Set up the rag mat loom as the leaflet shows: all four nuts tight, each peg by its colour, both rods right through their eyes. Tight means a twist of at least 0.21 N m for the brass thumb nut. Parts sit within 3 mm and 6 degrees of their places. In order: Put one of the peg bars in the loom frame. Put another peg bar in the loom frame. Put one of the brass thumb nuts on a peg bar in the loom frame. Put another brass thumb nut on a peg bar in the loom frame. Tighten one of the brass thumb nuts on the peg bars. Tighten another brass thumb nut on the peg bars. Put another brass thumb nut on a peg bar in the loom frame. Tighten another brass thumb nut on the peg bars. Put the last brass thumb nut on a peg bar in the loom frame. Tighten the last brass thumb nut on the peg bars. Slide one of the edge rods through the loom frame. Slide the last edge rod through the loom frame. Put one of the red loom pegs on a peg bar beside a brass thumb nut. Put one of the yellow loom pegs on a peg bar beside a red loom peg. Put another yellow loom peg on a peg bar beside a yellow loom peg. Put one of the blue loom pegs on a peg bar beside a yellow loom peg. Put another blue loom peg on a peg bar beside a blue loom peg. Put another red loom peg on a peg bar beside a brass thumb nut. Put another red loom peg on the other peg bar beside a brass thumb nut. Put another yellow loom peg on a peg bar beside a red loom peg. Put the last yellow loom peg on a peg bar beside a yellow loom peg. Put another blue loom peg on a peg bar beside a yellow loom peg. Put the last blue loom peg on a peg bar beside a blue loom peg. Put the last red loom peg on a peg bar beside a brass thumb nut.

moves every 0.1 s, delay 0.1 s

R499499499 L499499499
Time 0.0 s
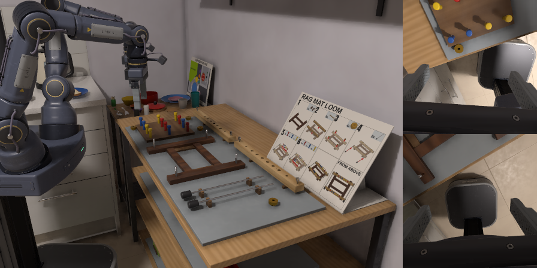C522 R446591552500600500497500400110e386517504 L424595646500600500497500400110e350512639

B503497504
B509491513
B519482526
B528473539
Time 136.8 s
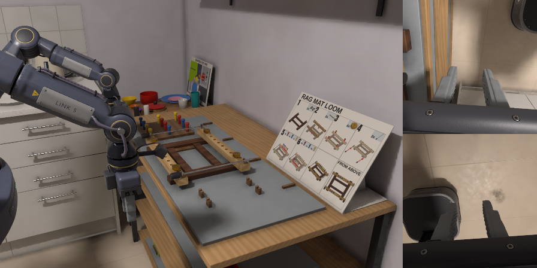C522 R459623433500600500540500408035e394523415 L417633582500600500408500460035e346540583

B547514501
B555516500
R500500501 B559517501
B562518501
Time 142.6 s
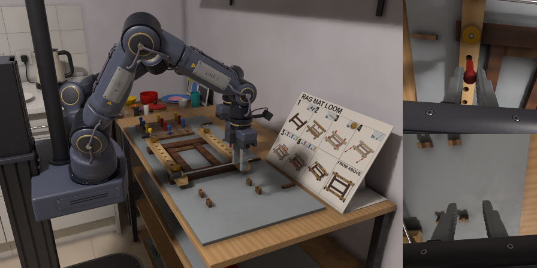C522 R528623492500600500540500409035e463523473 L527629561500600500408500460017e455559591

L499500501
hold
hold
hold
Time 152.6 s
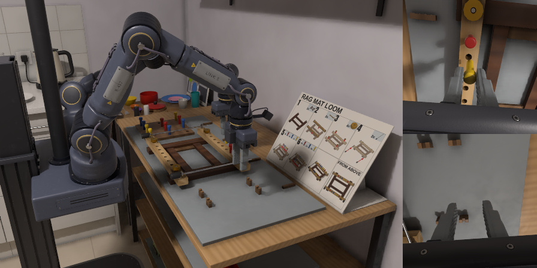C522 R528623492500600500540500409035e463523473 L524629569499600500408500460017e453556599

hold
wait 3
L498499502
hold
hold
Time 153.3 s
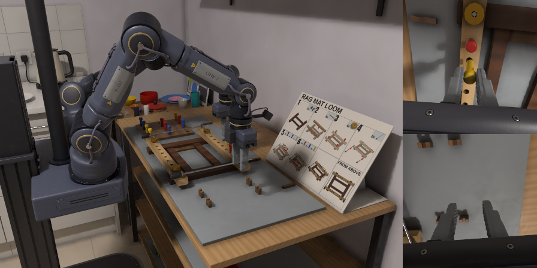C522 R528623492500600500540500409035e463523473 L524629569500600500408500460017e453556599

hold
L498504502
L498508503
L498511503
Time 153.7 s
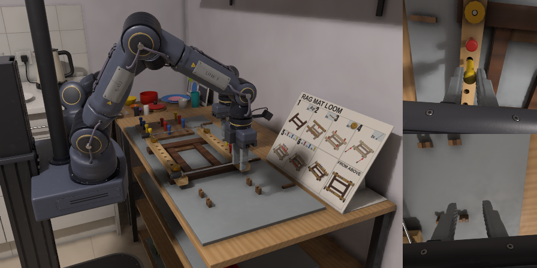C522 R528623492500600500540500409035e463523473 L524631570500600500408500460017e453556600

L499511501
L499511501
L498511501
L498511501
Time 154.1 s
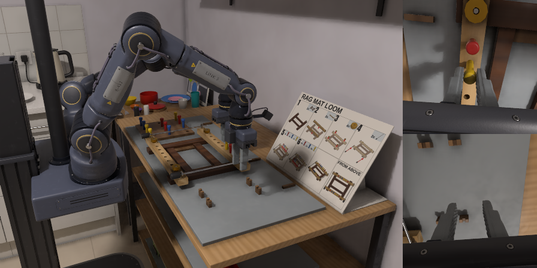C522 R528623492500600500540500409035e463523473 L524636570500600500408500460017e454558600

L499510500
L499506500
hold
hold
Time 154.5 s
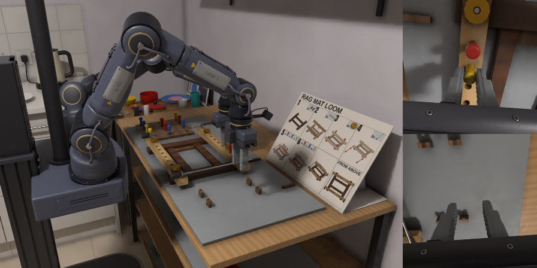C522 R528623492500600500540500409035e463523473 L524639570500600500408500460017e454559600

L498499500500501500519
hold
hold
hold
hold
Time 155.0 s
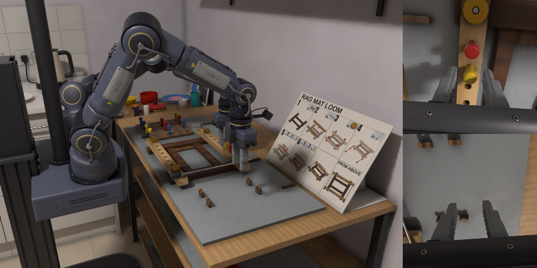C522 R528623492500600500540500409035e463523473 L524639570500600500408500461036e454559600

hold
L499493501
L498482503
L492479513
L482485531
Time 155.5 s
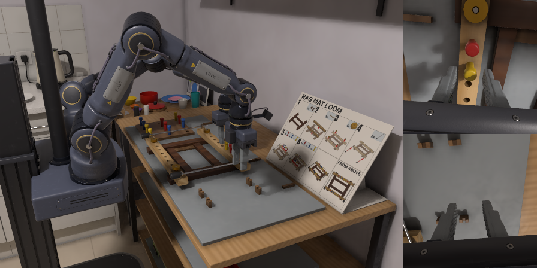C522 R528623492500600500540500409035e463523473 L523634571500600500408500461036e452556602

L474493547
L470498554e473483543
L469501554
L470502554
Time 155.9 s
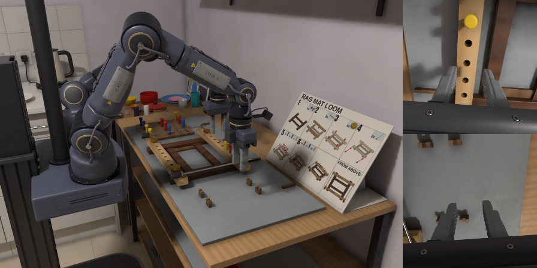C522 R528623492500600500540500409035e463523473 L513632591500600500408500461036e441548619

L469502555
L469502555
L470502554
L470502554
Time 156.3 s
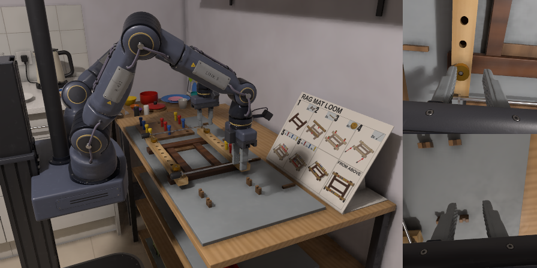C522 R528623492500600500540500409035e463523473 L500633615500600500408500461036e428543632

L469502554
L469502555e470499523
L469502554e471501522
L470502553
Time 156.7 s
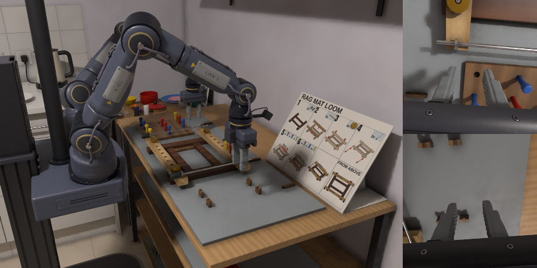C522 R528623492500600500540500409035e463523473 L488634638500600500408500461036e415542642

L470501554
L470502554
L470502553
L473502549
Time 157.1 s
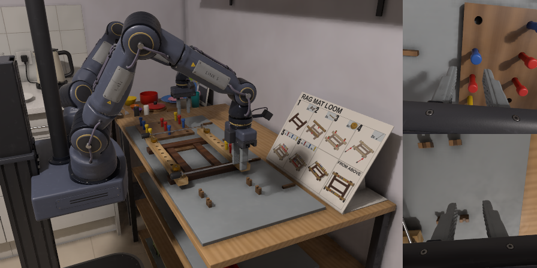C522 R528623492500600500540500409035e463523473 L475636662500600500408500461036e405543648

L478501538
L484501527
L490500516
L495500506
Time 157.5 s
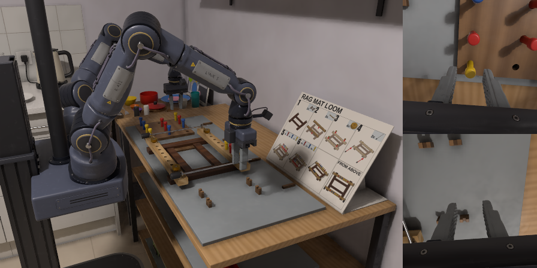C522 R528623492500600500540500409035e463523473 L467636677500600500408500461036e401544651

L498499501
hold
hold
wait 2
L500499498
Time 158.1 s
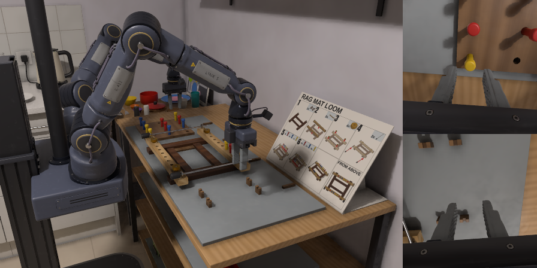C522 R528623492500600500540500409035e463523473 L466636678499600500408500461036e400544651

hold
hold
hold
L500508499
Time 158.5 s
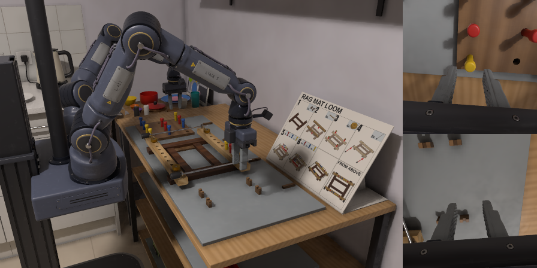C522 R528623492500600500540500409035e463523473 L467636677499600500408500461036e401544651

L500517499
L499519499
L499515499500499499477
L499510499
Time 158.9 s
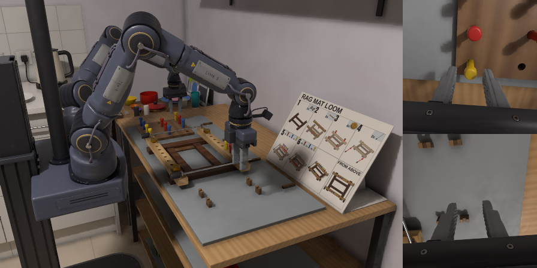C522 R528623492500600500540500409035e463523473 L467644677500600500408500460036e402547652

L499505499
L499502499
hold
hold
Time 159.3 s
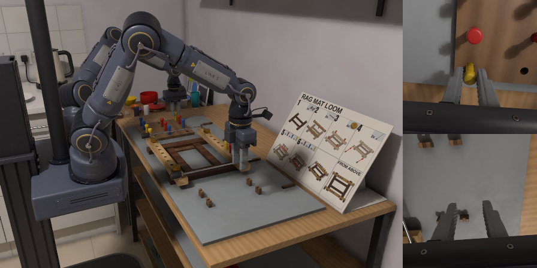C522 R528623492500600500540500409035e463523473 L467645677500600500408500460017e402548653

hold
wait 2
L499487500
L500473499
L503460493e494486492
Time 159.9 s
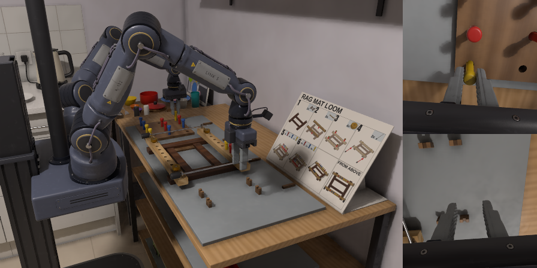C522 R528623492500600500540500409035e463523473 L467640677500600500408500460017e401545652

L508455484
L516466468
L525481453
L529493446
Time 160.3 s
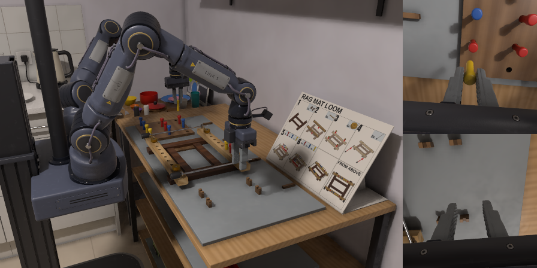C522 R528623492500600500540500409035e463523473 L474626664500600500408500460017e403539646

L529498445
L529500444
L529500444
L530499444
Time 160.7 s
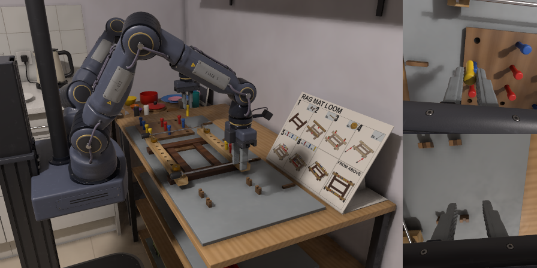C522 R528623492500600500540500409035e463523473 L486626641500600500408500460017e413538639

L530499444e531508485
L530499444
L530499445
L530499444
